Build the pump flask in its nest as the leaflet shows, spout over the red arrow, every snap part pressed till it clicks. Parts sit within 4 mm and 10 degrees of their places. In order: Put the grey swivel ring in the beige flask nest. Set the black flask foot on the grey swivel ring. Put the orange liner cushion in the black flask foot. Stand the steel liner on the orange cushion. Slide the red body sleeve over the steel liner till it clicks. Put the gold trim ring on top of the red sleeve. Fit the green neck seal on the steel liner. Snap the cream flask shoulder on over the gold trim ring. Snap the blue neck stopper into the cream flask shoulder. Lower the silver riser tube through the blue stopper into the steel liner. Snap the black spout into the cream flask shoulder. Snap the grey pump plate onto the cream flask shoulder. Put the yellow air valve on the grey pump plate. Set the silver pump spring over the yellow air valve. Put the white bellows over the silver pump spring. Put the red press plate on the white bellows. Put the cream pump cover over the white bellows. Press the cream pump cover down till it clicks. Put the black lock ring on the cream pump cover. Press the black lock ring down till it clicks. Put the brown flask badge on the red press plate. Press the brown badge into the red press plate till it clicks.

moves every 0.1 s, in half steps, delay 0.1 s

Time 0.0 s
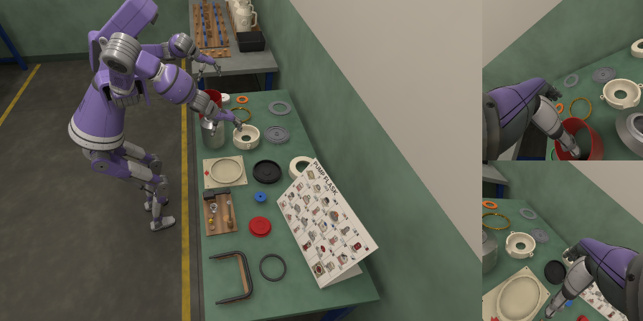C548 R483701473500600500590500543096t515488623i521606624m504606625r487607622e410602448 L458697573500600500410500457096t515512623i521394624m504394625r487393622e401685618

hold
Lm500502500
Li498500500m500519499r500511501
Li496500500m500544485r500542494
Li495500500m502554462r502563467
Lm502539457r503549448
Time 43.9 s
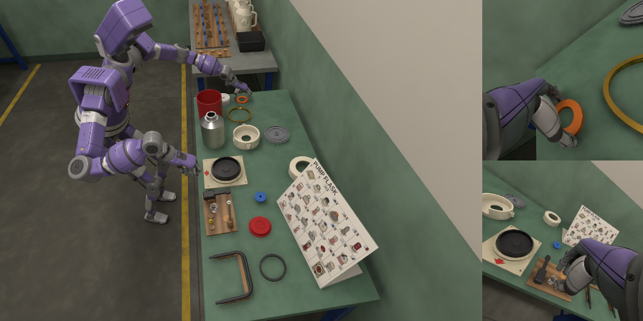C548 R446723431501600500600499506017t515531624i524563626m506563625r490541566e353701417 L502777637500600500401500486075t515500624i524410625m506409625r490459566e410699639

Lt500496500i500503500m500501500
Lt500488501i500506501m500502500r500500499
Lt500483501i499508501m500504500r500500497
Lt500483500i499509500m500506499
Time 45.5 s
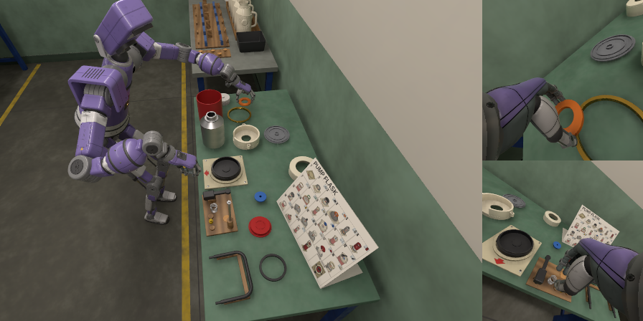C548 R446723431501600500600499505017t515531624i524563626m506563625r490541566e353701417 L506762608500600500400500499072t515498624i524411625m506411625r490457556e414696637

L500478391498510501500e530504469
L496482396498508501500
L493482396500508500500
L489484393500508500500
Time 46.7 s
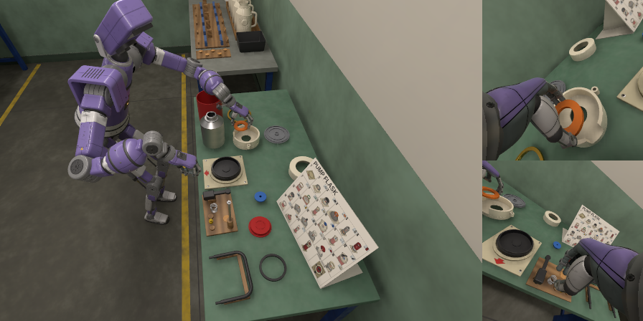C548 R446723431501600500600499505017t515531624i524563626m506563625r490541566e353700417 L500752538500600500401500514072t515498624i524411625m506411625r490457555e432704606

L474496396
L471500398
L469502399
L467506396e500500415
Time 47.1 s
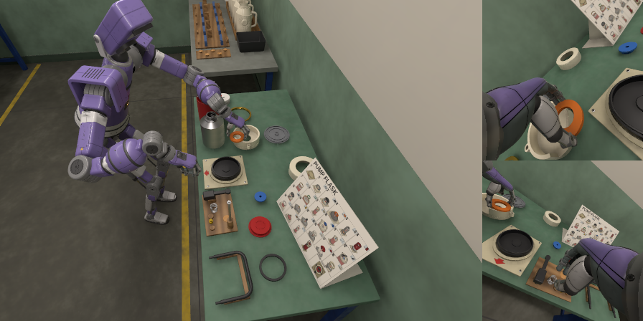C548 R446723431501600500600499505017t515531624i524563626m506563625r490541566e353700417 L494752515500600500401500515072t515498624i524411625m506411625r490457555e435706589

L466508401t502484500r500499500e496496415
L464512402e489498412
L461520401500498500500e486492411
L464534409500496500500e490478417
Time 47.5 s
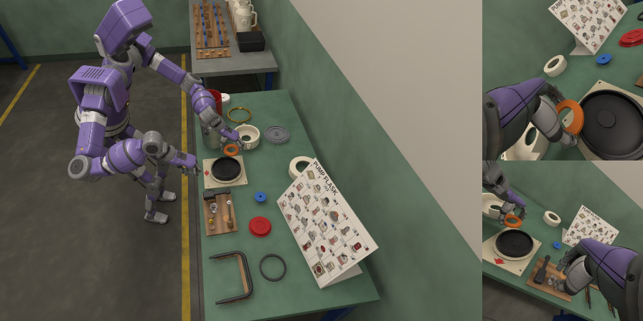C548 R446723431501600500600499505017t515531624i524563626m506563625r490541566e353700417 L486754493500600500401500514072t516498624i524411625m506411625r490457555e434706570

L469544425e488472425
L480548454499498498500e487482446
L493544481e487500473
L498530497
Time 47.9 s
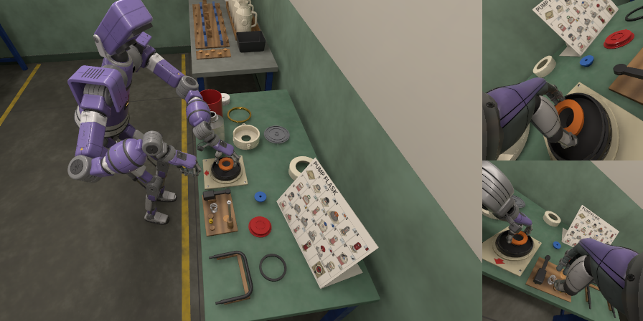C548 R446723431501600500600499505017t515531624i524563626m506563625r490541566e353700417 L481764479500600501401500512072t516498624i524411625m506411625r490456555e431701553

L497508499498500501500
L500500500
hold
hold
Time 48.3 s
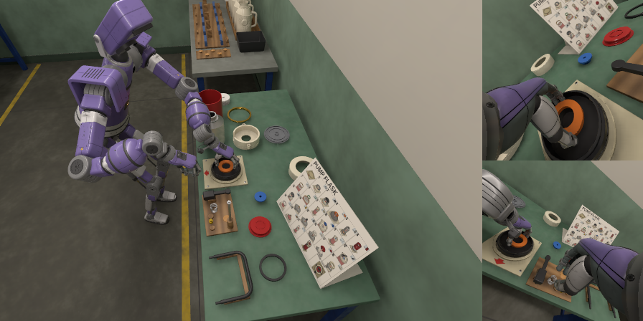C548 R446723431501600500600499506017t515531624i524563626m506563625r490541566e353701417 L481766479500600500401500512072t516498624i524411625m506411625r490456555e430702552

hold
L500504500t500484500
L500508500
L498510501
L498510501
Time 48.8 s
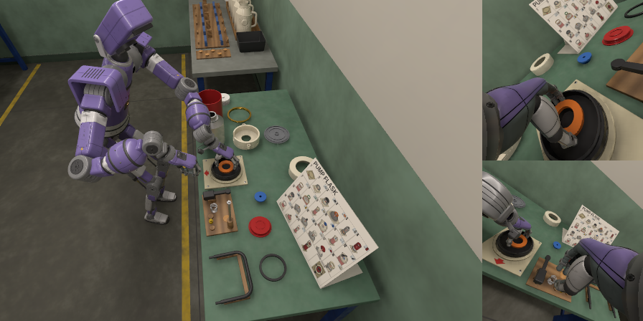C548 R446723431501600500600499506017t515531624i524563626m506563625r490541566e353701417 L481767479500600500401500512072t516498624i524411625m506411625r490456555e430703552

L500510500
L500510500
L498510501
L500510500
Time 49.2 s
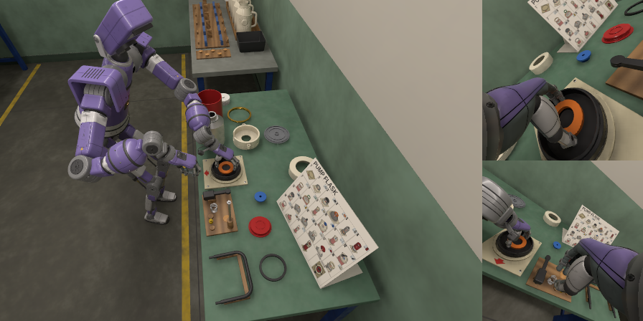C548 R446723431501600500600499506017t515531624i524563626m506563625r490541566e353701417 L481769479500600500401500512072t516498624i524411625m506411625r490456555e429703551

L500510500
L500510500
hold
hold
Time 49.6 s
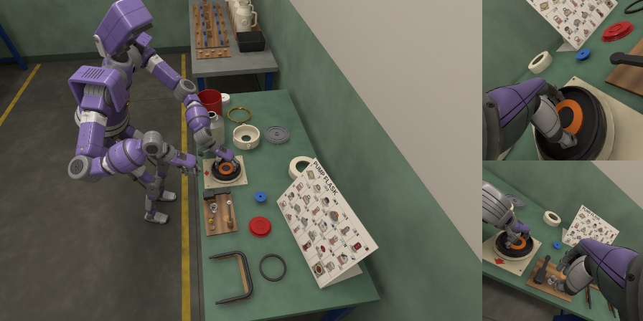C548 R446723431501600500600499506017t515531624i524563626m506563625r490541566e353701417 L481771479500600500401500512073t515499624i524411625m506411625r490456555e428704551

Lt500488500i499506500m500504500
L500500500t500496500i500502500m500501500
Lt500501500i500499500m500499500
L500498500t500501500i500499500m500499500
Lt500502500i500498500m500498500
L500498500t500502500i500498500m500498500
Lt500503500i500497500m500496500
Lt500501500i500496500m500496500r500502504
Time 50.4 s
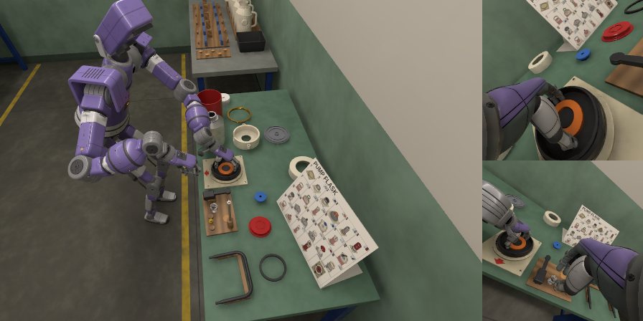C548 R446723431501600500600499506017t515531624i524563626m506563625r490541566e353701417 L481771479500600500401500512080t515503624i524408625m506407625r490456555e428704551

Lt500499500r500503506
Lr500503506
L500496500r500501504
L500478500
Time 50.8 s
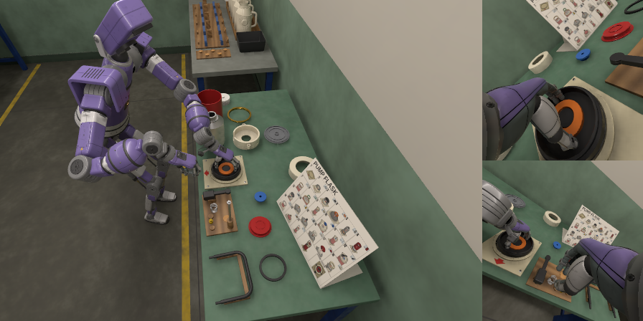C548 R446723431501600500600499506017t515531624i524563626m506563625r490541566e353701417 L481771479500600500401500512082t515502624i524405625m506405625r490460562e428704551

L500458500t500495500i500504500m500503500r500500504
L499444506499502503500t500494500i500506500m500505500
L494436513500506507500t500498500i500502500m500501500e533472533
L487426532502512511500t500493500i500503500m500503500r500499500e547454555
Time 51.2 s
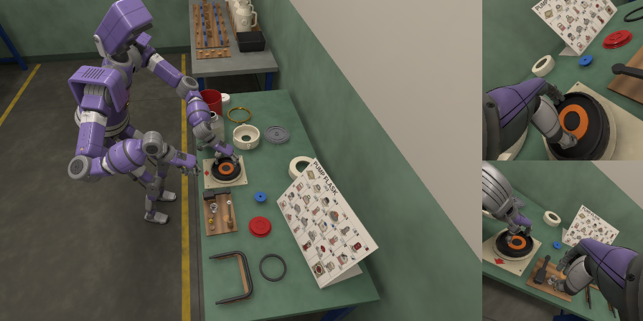C548 R446723431501600500600499506017t515531624i524563626m506563625r490541566e353701417 L480761480499600499401499513073t516497624i524409625m506408625r490460566e431702554

L478420554504518514500t499499500i500501500r500499500e549452578
L471422570505520516500r500500501
L470426576504522514500r500501500
L469430579504522510500
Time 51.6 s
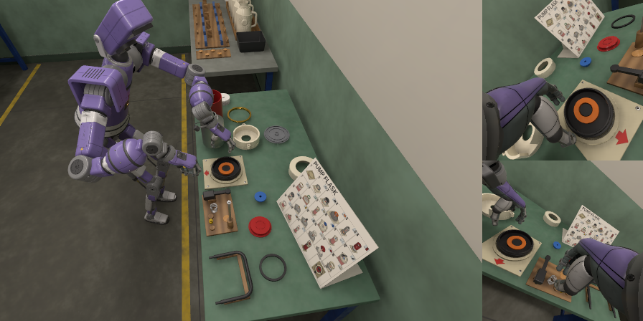C548 R446723431501600500600499506017t515531624i524563626m506563625r490541566e353701417 L475744492490599502404490526070t515496624i524410625m506410625r490459566e440693570

L469434581503520505500
L469436586501520502500
L470438588500522500500
L471440592498522497500
